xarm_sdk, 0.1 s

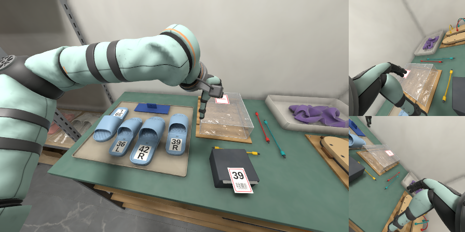R 333 -396 1136, 0 0 -100, 100 0 0, 81, tips 13 -10 103, 18 89 104, 3 90 105. L 488 -31 1089, 8 -21 -97, -86 48 -17, 81, tips 13 17 100, 18 -89 104, 3 -89 105. Base. Head 11 30. Camera 193 16 1299, 72 17 -67, 19 -98 -4
right.set_servo_cartesian([333.2, -396.4, 1136.1, -179.9, -0.1, 90.0])
right.set_gripper_position(850)
right.move_thumb(12.6, -10.3, 103.3)
right.move_index(17.8, 89.0, 104.3)
right.move_middle(3.4, 89.6, 105.3)
left.set_servo_cartesian([488.4, -31.0, 1088.6, -170.1, -8.2, -120.4])
left.set_gripper_position(850)
left.move_thumb(12.5, 17.3, 99.6)
left.move_index(17.7, -88.7, 104.2)
left.move_middle(3.5, -88.7, 104.6)
base.move(0.0, 0.0, 0.0)
head.move(11.3, 30.0)

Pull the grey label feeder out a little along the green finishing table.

right.set_servo_cartesian([333.4, -396.3, 1136.1, -179.9, -0.1, 90.0])
left.set_servo_cartesian([488.0, -48.9, 1042.2, -169.3, -9.6, -133.5])
left.set_gripper_position(839)
left.move_thumb(12.5, 10.3, 103.6)
left.move_index(17.7, -78.7, 105.2)
left.move_middle(3.4, -82.4, 105.1)
base.move(0.0, 0.1, 0.0)
